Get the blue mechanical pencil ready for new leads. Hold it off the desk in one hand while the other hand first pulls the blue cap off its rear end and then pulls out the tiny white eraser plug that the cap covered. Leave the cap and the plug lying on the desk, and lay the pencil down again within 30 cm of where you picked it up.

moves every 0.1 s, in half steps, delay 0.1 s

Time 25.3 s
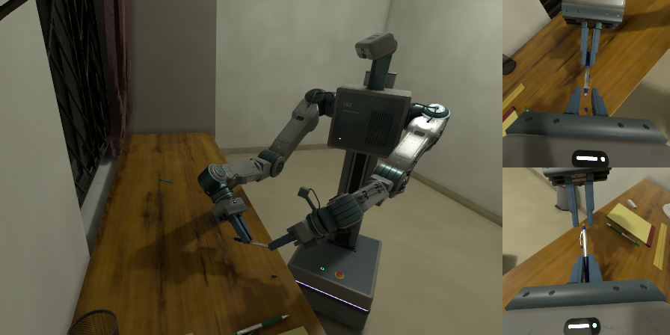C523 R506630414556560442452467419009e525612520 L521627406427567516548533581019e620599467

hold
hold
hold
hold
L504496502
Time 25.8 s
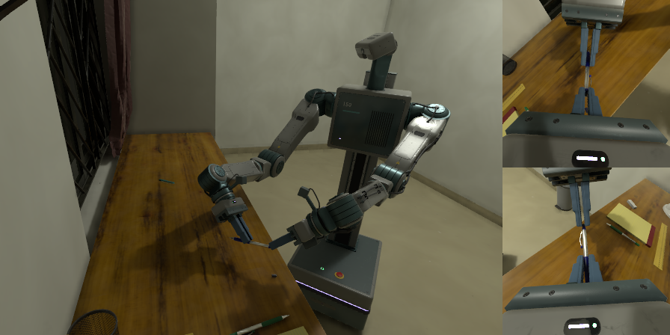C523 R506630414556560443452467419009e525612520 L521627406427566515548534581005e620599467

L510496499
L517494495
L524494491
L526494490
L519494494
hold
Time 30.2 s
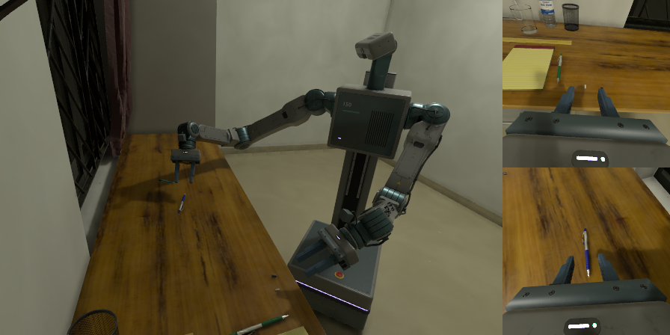C523 R440627498503576436400500496045e491612602 L541629391417551477473500596043e634627477

R502478514
hold
hold
hold
hold
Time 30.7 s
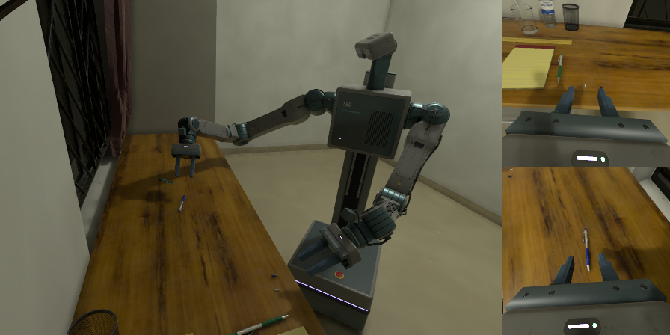C523 R440625500503576436400500495045e490610604 L541629391417551477474500596043e634627477

hold
hold
hold
hold
hold
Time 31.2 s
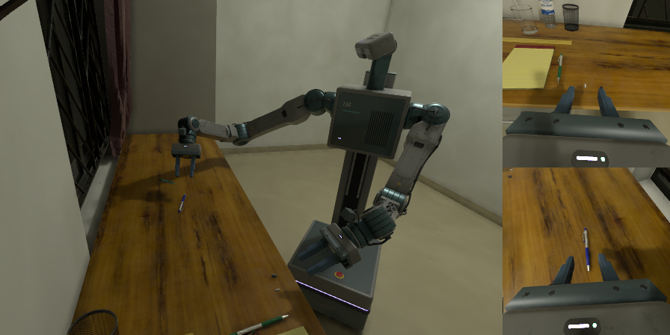C523 R440625500503576436400500495045e490610604 L541629391417551477474500596043e634627477

done
